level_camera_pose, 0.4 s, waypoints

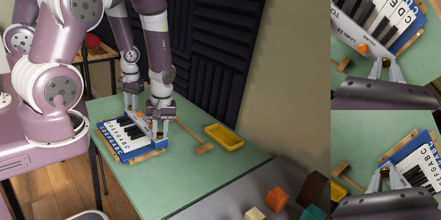R 3 483 661, 0 100 -1, -100 0 -7, 23. L -117 483 844, 0 100 0, -90 0 44, 23. Base. Camera 541, 2 50 86, 100 -5 0
R501621415500600499400500493023 L471621461500600500410500544023 B500500500

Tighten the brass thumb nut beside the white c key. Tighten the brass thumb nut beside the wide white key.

R501622415500600500435500576012 L471621461500600500480500598012
